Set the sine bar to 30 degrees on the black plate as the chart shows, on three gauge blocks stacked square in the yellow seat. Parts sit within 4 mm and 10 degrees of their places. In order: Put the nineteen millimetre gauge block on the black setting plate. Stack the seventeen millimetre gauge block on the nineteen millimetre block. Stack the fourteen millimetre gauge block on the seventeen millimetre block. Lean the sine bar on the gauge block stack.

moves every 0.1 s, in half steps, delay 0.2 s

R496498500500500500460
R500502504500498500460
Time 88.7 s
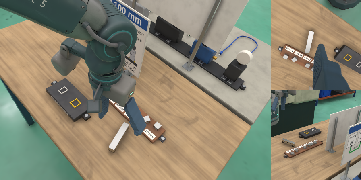C551 R495616319499600500412500548090e429497277

R508510510500494500460
R520522520502486502468
R533536535502478502500
R543550547502472504500
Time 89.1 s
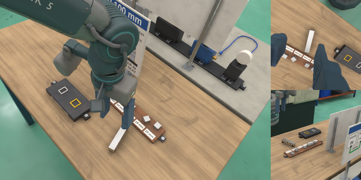C551 R497619322498600500410499543050e433499279

R547558555502468504500
R549560555502466504500
R549560555502464504500
R549562555502464502500
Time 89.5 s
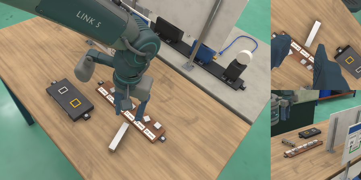C551 R509633334494600500402494518044e446512289

R549564553502466502500
R547566551502466504500
R545570549502466504500
R541574545502466502500
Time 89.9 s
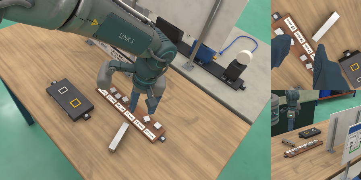C551 R519646344490600499401490495044e459530299

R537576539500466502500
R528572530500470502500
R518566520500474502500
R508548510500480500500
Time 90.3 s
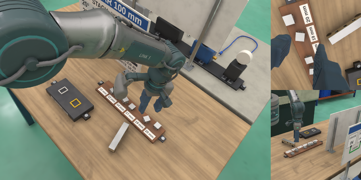C551 R528665354487599495406486469044e467552307

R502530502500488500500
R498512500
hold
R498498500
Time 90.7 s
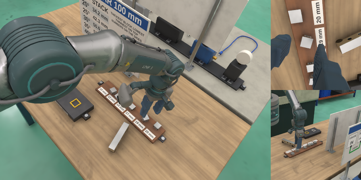C551 R529671354487599494409485462044e469561309

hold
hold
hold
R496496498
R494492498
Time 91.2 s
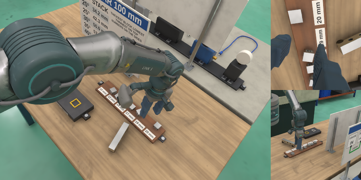C551 R529671355487599494409486462044e469561309

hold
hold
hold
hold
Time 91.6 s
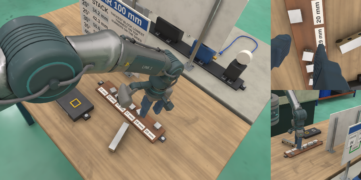C551 R528671355487599494409486462044e469560309

R490498504500496500500
R482498510500494500500
R472500520502492500500
R468500526502492500500
R472498522500492500500
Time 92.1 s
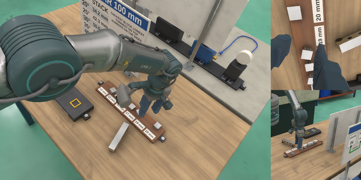C551 R526671357487599494410486458044e467560310

R482498512
R492496504500498500500
hold
R496496500
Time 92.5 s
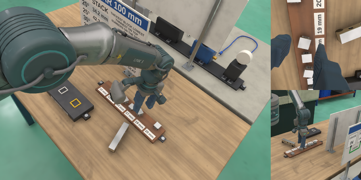C551 R522671360487599494412486455044e466559312

hold
hold
hold
R498508500
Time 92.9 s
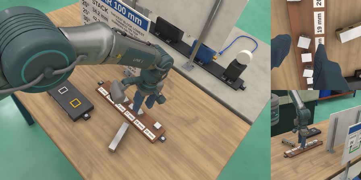C551 R522671360487599494412486455044e465559312

R500522500
R502536502
R504544502
R502534502
R500520500
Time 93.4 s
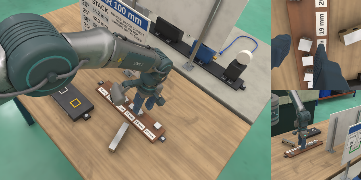C551 R522677361487599494412485455044e467566313

R498506500
hold
hold
hold
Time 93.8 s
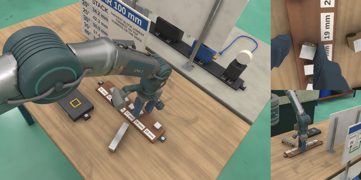C551 R523682361487599494412486455044e467569314

R496498498500500500460
R496498498500500500460
R498496498500500500460
R498496500500500500460
R496496500500500500476
hold
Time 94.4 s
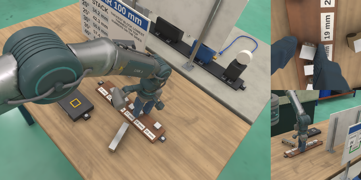C551 R523682361487599494412485455024e467569314

R496490498
R498482498
R498472498
R496464498
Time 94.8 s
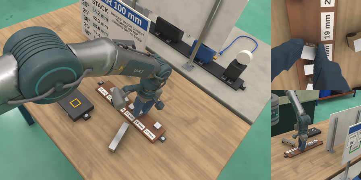C551 R523681361487599494412485455023e467568314

R488456500
R474450502500498500500
R450452501498494500500
R422464503496488502500
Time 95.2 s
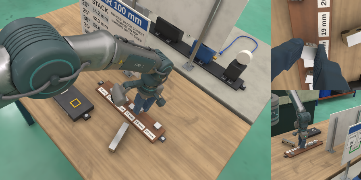C551 R522674361487599494412486455023e465559313

R404480503494484502500
R396492504492482502500
R394498504492482504500
R394500504494482504500
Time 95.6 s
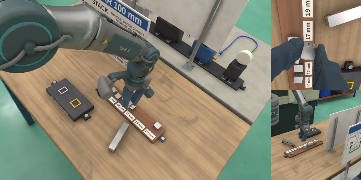C551 R505668362488599490417484447023e456546316

R396500504494482502500
R394498504492482502500
R396500504492482502500
R398504504494484502500
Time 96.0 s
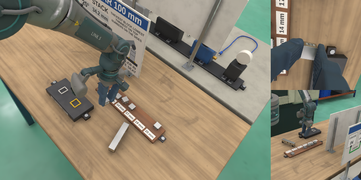C551 R483669363488598483425480437023e445538321

R410510505496488502500
R426520503498492502500
R452524501
R476522500
